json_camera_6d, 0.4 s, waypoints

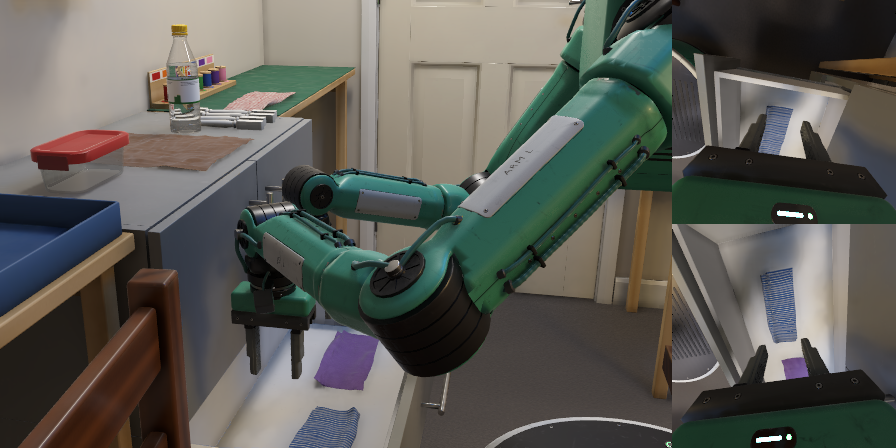R -41 143 1291, 1 95 32, -97 -7 22, 50. L -87 206 1105, 1 95 31, -97 -6 21, 51. Base. Camera 1127, 0 -95 -32
{"right": {"position": [-0.041, 0.143, 1.291], "rotation": [-0.232, 0.315, -0.920, -0.973, -0.070, 0.221], "gripper": 0.050}, "left": {"position": [-0.087, 0.206, 1.105], "rotation": [-0.224, 0.308, -0.925, -0.975, -0.064, 0.214], "gripper": 0.051}, "base": [0.000, 0.000, 0.000]}

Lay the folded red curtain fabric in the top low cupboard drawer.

{"right": {"position": [-0.042, 0.052, 1.261], "rotation": [-0.232, 0.315, -0.920, -0.973, -0.070, 0.221], "gripper": 0.050}, "left": {"position": [-0.086, 0.114, 1.074], "rotation": [-0.224, 0.308, -0.925, -0.975, -0.064, 0.214], "gripper": 0.051}, "base": [0.000, 0.000, 0.000]}
